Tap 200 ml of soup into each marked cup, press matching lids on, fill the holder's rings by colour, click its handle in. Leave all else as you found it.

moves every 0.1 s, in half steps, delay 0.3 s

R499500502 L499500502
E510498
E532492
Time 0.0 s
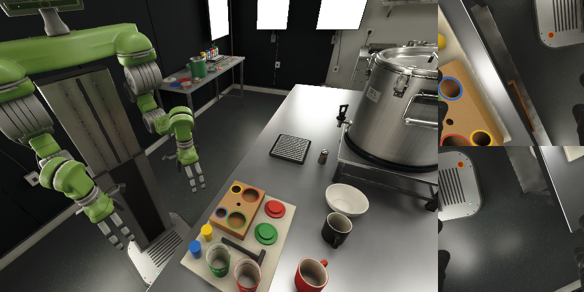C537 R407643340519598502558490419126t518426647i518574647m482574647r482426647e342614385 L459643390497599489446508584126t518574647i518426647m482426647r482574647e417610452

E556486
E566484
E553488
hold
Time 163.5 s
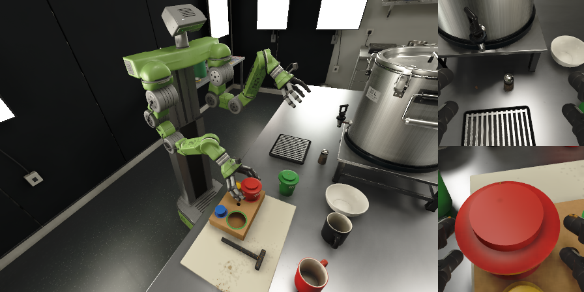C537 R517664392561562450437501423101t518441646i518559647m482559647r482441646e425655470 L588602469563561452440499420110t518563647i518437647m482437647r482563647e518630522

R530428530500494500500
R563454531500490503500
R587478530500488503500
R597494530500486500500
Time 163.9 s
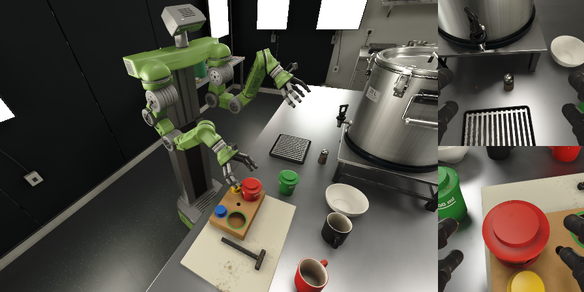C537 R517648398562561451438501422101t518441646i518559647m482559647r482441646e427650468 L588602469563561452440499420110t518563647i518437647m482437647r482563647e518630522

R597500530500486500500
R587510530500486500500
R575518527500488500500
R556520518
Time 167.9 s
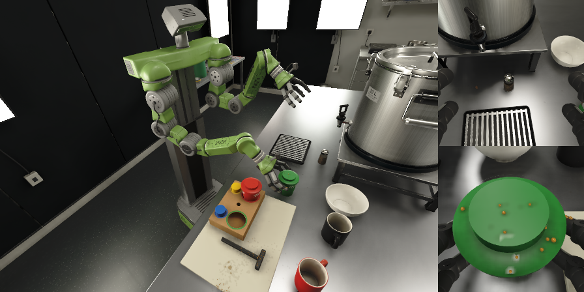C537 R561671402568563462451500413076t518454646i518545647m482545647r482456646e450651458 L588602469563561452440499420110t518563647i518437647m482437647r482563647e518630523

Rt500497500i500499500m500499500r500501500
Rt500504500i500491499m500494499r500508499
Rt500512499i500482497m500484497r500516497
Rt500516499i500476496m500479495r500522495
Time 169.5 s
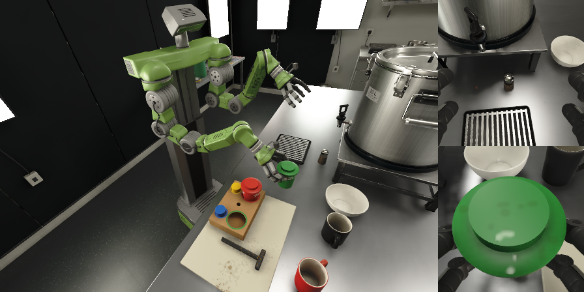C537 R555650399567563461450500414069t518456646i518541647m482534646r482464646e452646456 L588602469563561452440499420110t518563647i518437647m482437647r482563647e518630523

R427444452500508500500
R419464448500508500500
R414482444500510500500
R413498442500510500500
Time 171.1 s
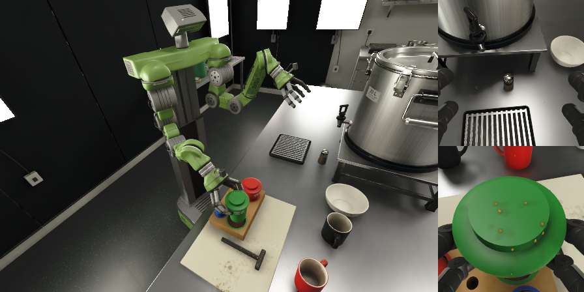C537 R501654362558563448433500425069t518456646i518541647m482534646r482464646e433651455 L588602469563561452440499420110t518563647i518437647m482437647r482563647e518630522

hold
hold
hold
R500496503
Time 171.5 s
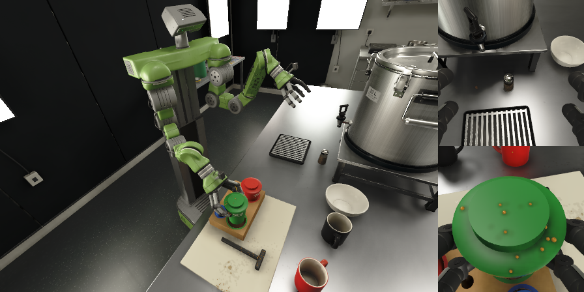C537 R501655362558563448433500425069t518456646i518541647m482534646r482464646e433651455 L588602469563561452440499420110t518563647i518437647m482437647r482563647e518630522

hold
R500496503
hold
hold
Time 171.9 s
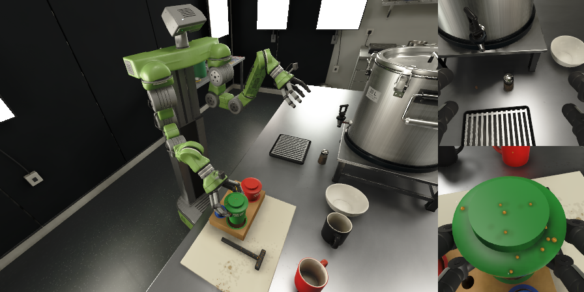C537 R501655362558563448433500425069t518456646i518541647m482534646r482464646e433651455 L588602469563561452440500420110t518563647i518437647m482437647r482563647e518630522

R497510502499500498500
R497524502
R497530502
R498528501
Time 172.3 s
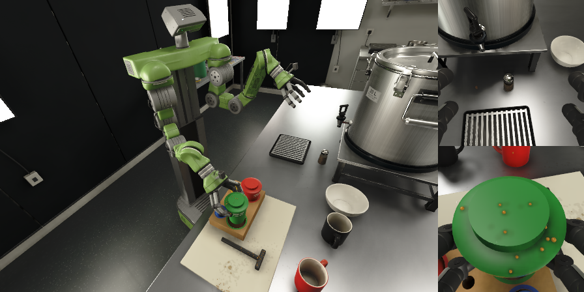C537 R501656362558563448433500425069t518456646i518541647m482534646r482464646e433651455 L588602469563561452440499420110t518563647i518437647m482437647r482563647e518630522

R498526501
R497526502
R498522504
R500520503
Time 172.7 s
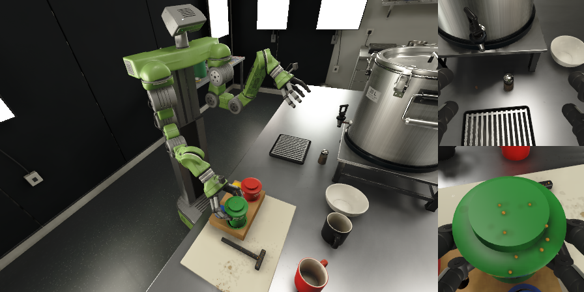C537 R501663362558563448433500425069t518456646i518541647m482534646r482464646e432653457 L588602469563561452440499420110t518563647i518437647m482437647r482563647e518630522

hold
R498502501
hold
hold
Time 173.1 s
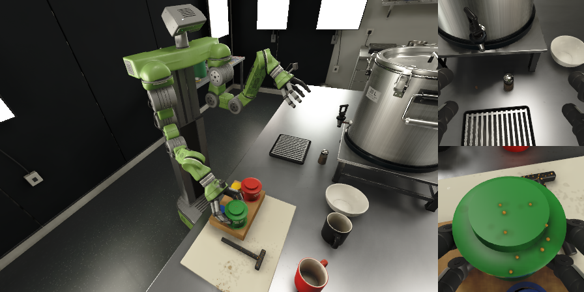C537 R501667362558563448433500425069t518456646i518541647m482534646r482464646e431655458 L588602469563561452440499420110t518563647i518437647m482437647r482563647e518630522

Rt500508500i500483498m500486498r500516498
Rt500503500i500494499m500495499r500505499
Rt500499500i500501500m500501500r500499500
Rt500499500i500501500m500501500r500499500
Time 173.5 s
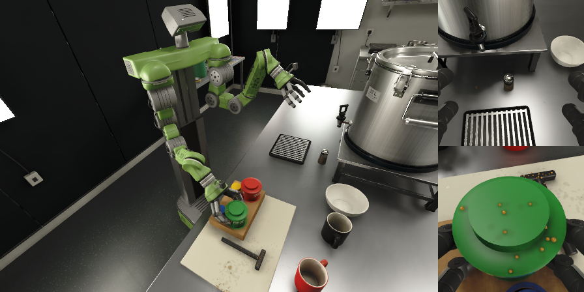C537 R501667362558563448433500425069t518456646i518541647m482534646r482464646e431655458 L588602469563561452440499420110t518563647i518437647m482437647r482563647e518630522

Rt500498500i500501500m500501500r500498500
Rt500498500i500501500m500502500r500498500
Rt500495500i500505500m500507500r500493500
Rt500488500i500512500m500517500r500485500
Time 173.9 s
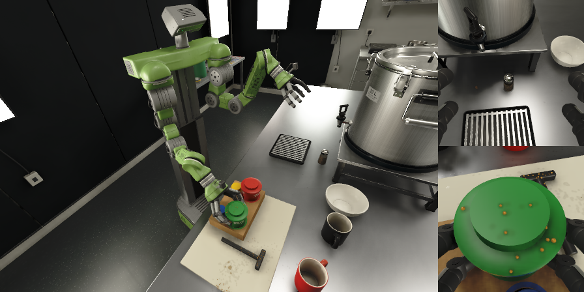C537 R501667362558562448433500425074t518454646i518544647m482536646r482462646e431655458 L588602469563561452440499420110t518563647i518437647m482437647r482563647e518630522

Rt500482499i500515500m500521500r500481500
Rt500486500i500511500
Rt500497500i500505500r500492500
Rt500504501
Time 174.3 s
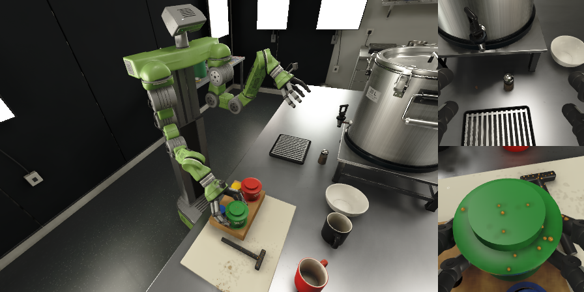C537 R501667362558562448433500425096t518442646i518554647m482550647r482449647e431655458 L588602469563561452440499420110t518563647i518437647m482437647r482563647e518630522

hold
hold
Rt500501500
hold
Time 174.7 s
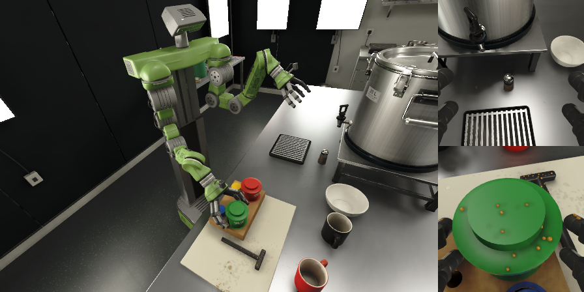C537 R501667362558562448433500425103t518440647i518559647m482559646r482441647e431655458 L588602469563561452440499420110t518563647i518437647m482437647r482563647e518630522

hold
R497480502t500506500i500495500m500494500r500506500
R496460505t500512500i500490500m500489500r500511500
R495436506t500509500i500494500m500495500r500506500
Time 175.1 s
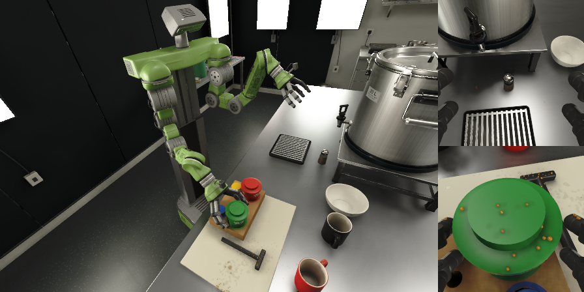C537 R501667362558562448433500425102t518441647i518559647m482559646r482441647e431655458 L588602469563561452440499420110t518563647i518437647m482437647r482563647e518630522

R495418506t500502501i500495501m500494501r500505501
R498410494500498503500t500506500i500488500m500487500r500512500
R506418478501496502500t500512499i500480499m500479499r500521499
R526450448504492505500t500497499i500501499m500500499r500500499
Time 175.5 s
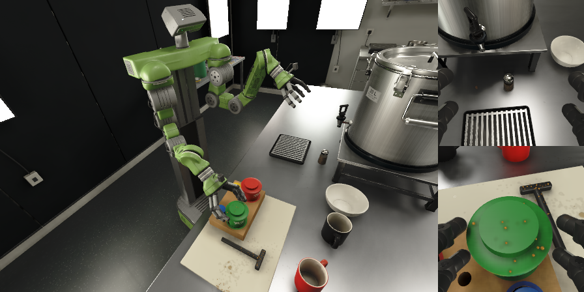C537 R500654362558562448433500425085t518450647i518552647m482551647r482449647e432651456 L588602469563561452440499420110t518563647i518437647m482437647r482563647e518630522

R542482422505486506500t500497500i500506500m500507500r500494500
R548498407505484506500i500509500
R547508408504486505500
R543528416502488506500
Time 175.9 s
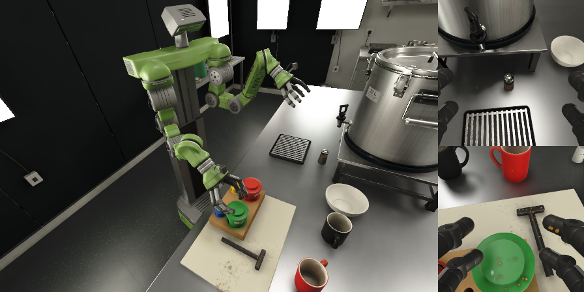C537 R506643352559565453438500421077t518452647i518545647m482543646r482457647e439642441 L588602469563561452440499420110t518563647i518437647m482437647r482563647e518630522

R537552428502490506500
R526568448502492503500
R518572464500494500500
R512560479498498501500
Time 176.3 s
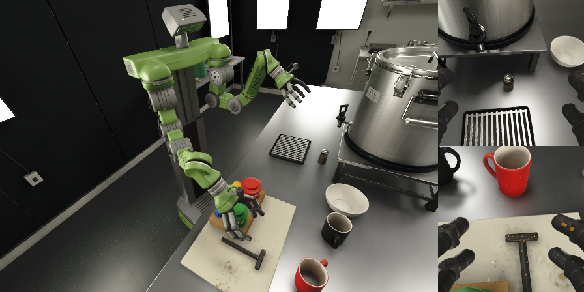C537 R515650334560570462446500416079t518452647i518547647m482547647r482453647e447633423 L588602469563561452440500420110t518563647i518437647m482437647r482563647e518630523

R506542488498500501500
R504522495
R500506500
hold
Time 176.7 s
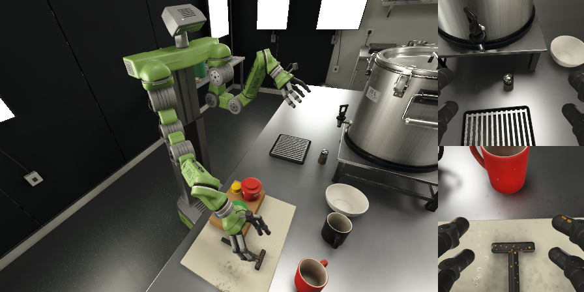C537 R519662328561571464449500414079t518452647i518547647m482547647r482453647e449634419 L588602469563561452440500420110t518563647i518437647m482437647r482563647e518630523

hold
R504516499
R509534496500498500500
R514546495
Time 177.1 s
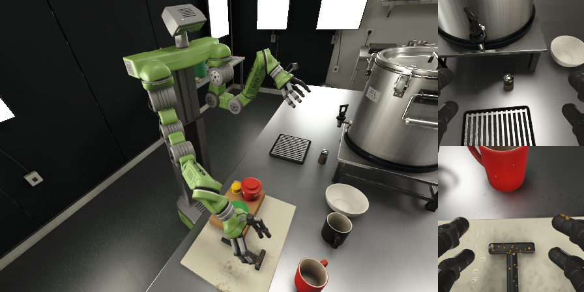C537 R519663327561571463449499414079t518452647i518547647m482547647r482453647e449635419 L588602469563561452440500420110t518563647i518437647m482437647r482563647e518630523

R515550494
R514544495
R509532496
R503516500
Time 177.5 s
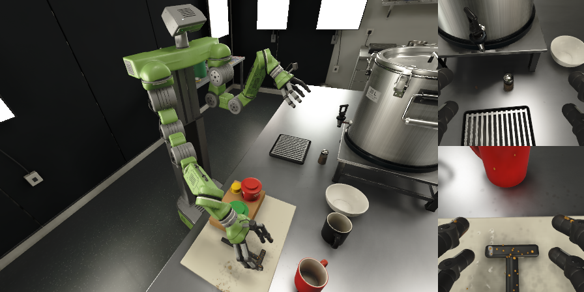C537 R522672326561571464450500414079t518452647i518547647m482547647r482453647e450636418 L588602469563561452440500420110t518563647i518437647m482437647r482563647e518630523

R500504503
hold
hold
R498498501
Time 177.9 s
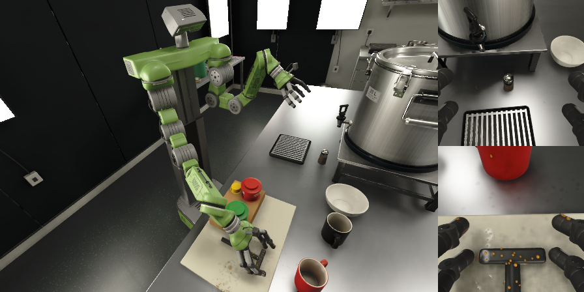C537 R523677325561571464450500414079t518452647i518547647m482547647r482453647e451637417 L588602469563561452440500420110t518563647i518437647m482437647r482563647e518630523

R499498498502500499500
hold
hold
hold
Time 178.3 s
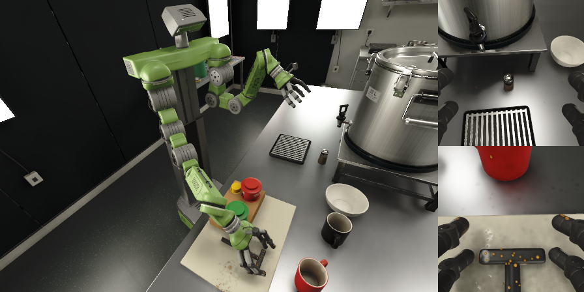C537 R523677325561571464450500414079t518452647i518547647m482547647r482453647e451637417 L588602469563561452440500420110t518563647i518437647m482437647r482563647e518630523

Rt500506500i500495500m500494500r500505500
R500500503t500511500i500490500m500490500r500510500
Rt500502500i500498500m500497500r500503500
Rt500500499i500499500m500499500r500501500
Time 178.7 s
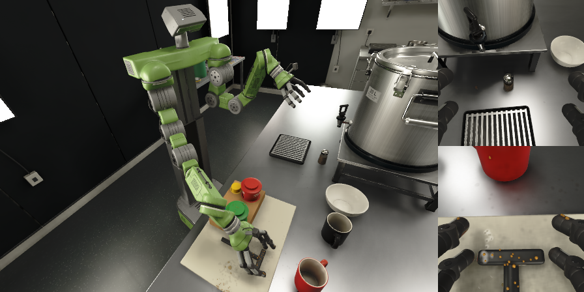C537 R523677325561571465450500414077t518453647i518547647m482546647r482454647e451637417 L588602469563561452440500420110t518563647i518437647m482437647r482563647e518630523

R498498501t500503500i500496500
Rt500503500i500496500m500497500r500503500
hold
Rt500501500i500498500m500496500r500504500
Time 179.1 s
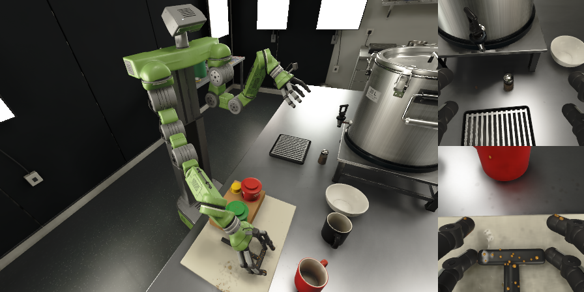C537 R523677325561571465450500414067t518459646i518542647m482542647r482457647e451637417 L588602469563561452440500420110t518563647i518437647m482437647r482563647e518630523

hold
R500496503
R500484503
R498468504
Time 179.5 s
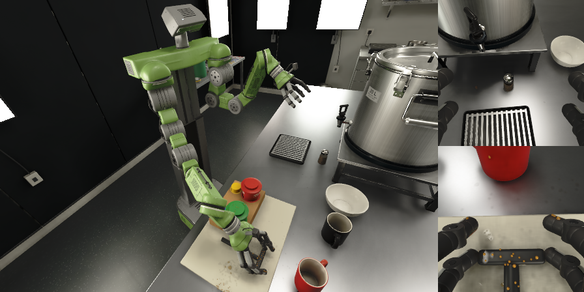C537 R523677325561571465450500414061t518462647i518538647m482542647r482458647e451637416 L588602469563561452440500420110t518563647i518437647m482437647r482563647e518630523

R494448505
R490434507498500501500
R487428509e497486500
R484430512e494486499
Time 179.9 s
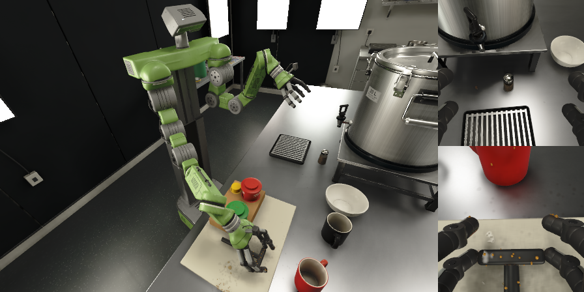C537 R523671325561571465450500414060t518462647i518538647m482542647r482458647e451635417 L588602469563561453440500420110t518563647i518437647m482437647r482563647e518630523

R482432513e493484500
R478434514e493484500
R471438519
R468438521
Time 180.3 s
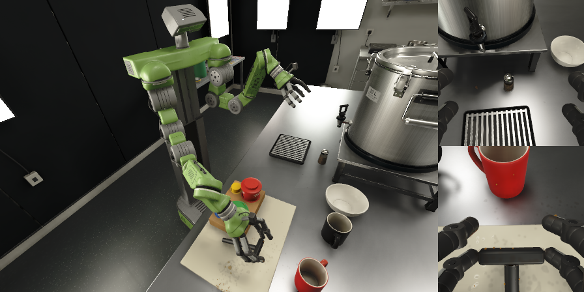C537 R519656327561571464449499414060t518462647i518538647m482542647r482458647e449632417 L588602469563561452440499420110t518563647i518437647m482437647r482563647e518630523

R465442523
R461446524
R456452528
R454458529
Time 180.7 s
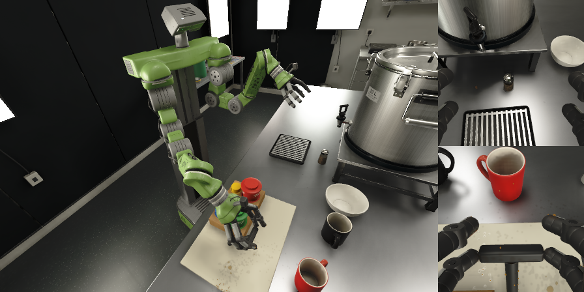C537 R513643331561571464449499414060t518462647i518538647m482542647r482458647e447630419 L588602469563561453440500420110t518563647i518437647m482437647r482563647e517630523

R460470527
R470480520
R483490510
hold
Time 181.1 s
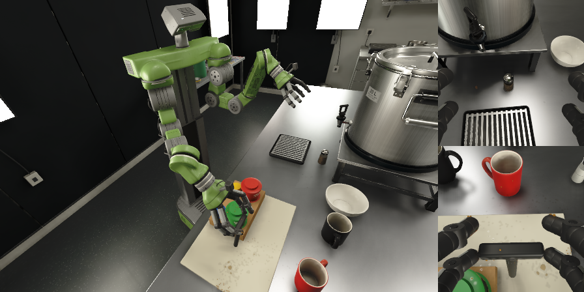C537 R504635336561571464449499414060t518462647i518538647m482542647r482458647e442629422 L588602469563561452440500420110t518563647i518437647m482437647r482563647e518630523

R500498503
hold
hold
hold
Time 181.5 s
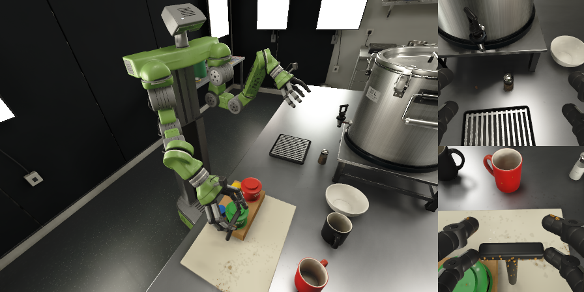C537 R502634337561571464449500414060t518462647i518538647m482542647r482458647e441628423 L588602469563561453440500420110t518563647i518437647m482437647r482563647e518630523

hold
hold
hold
R505482506499500498500t500511498i500484497m500481497r500519497
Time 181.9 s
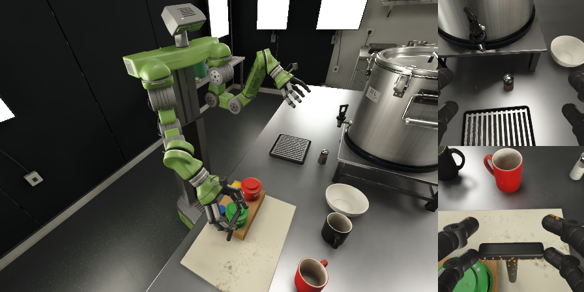C537 R502634338561571464450500414060t518462647i518538647m482542647r482458647e441628423 L588602469563561452440500420110t518563647i518437647m482437647r482563647e518630523

R512464509498502497500t500527492i500462487m500459487r500541487
R521442515498502497500t500540483i500447472m500441471r500559471
R527424520498504497500t500533484i500457474m500438468r500562468
R529412523496504495500t500515493i500480489m500439468
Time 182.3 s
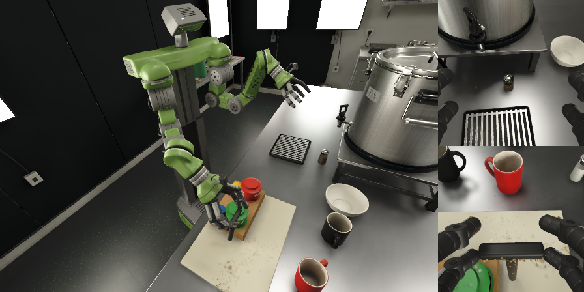C537 R503630338561570463449500414033t518473644i518523644m482540646r482460646e442627423 L588602469563561453440500420110t518563647i518437647m482437647r482563647e518630523

R533408525494504495500t500506498i500492498m500445475r500555475
R533406528494506495500t500500501i500500502m500453483r500547483
R533410535494508492500t500494503i500508505m500461489r500539489
R528420554491512487500t500488504i500516507m500471494r500529494e521494522 Le500500500
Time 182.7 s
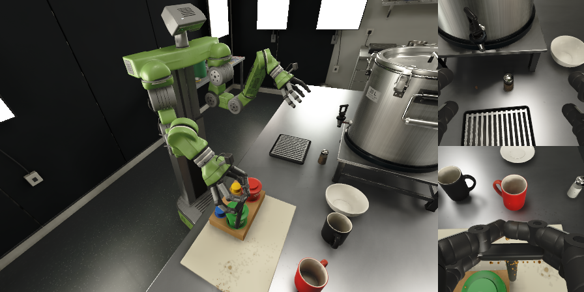C537 R509613342562567460447499415000t518490639i518500635m482539646r482461646e446619423 L588602469563561453440500420110t518563647i518437647m482437647r482563647e518630523

R522440573487516485500t500483505i500523508m500481498r500519498e516526543 Le500498500
R514466587484518482500t500501499i500499498m500461488r500539488e512558556 Le500500500
R504490594482520479500t500523488i500471481m500442472r500558472e503578568 Le502498499
R493518592483520480500t500529485i500463476m500438467r500562468
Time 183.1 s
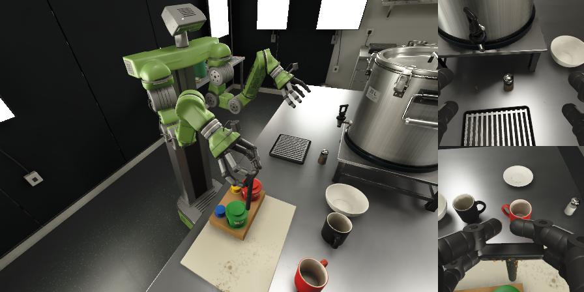C537 R516596352563558449439498421020t518479643i518514642m482540646r482460646e450618428 L588602469563561453440500420110t518563647i518437647m482437647r482563647e517630523

R482540587484518482500t500517491i500477486r500561468
R469562570487514485500t500508496i500489495m500441471r500558472
R461580551489510488500t500502499i500496500m500448479r500551479
R456588538494508492500t500496502i500504503m500457486r500543486
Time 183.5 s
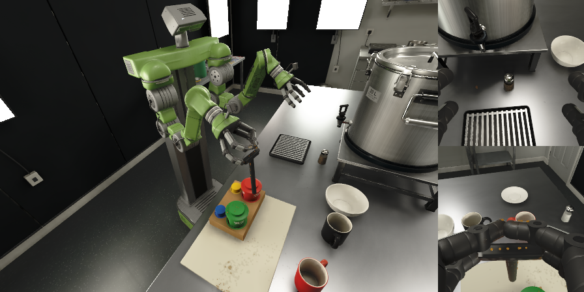C537 R515598372562541434428498431000t518491638i518500634m482539646r482461646e447636445 L588602469563561453440499420110t518563647i518437647m482437647r482563647e517630523

R454590529495508494500t500490504i500512506m500466491r500534491
R462586523495506496500t500485505i500520508m500476496r500524496
R471578519496504498500t500491503i500513505m500472494r500528494
R484562512t500513494i500484490m500450480r500550480
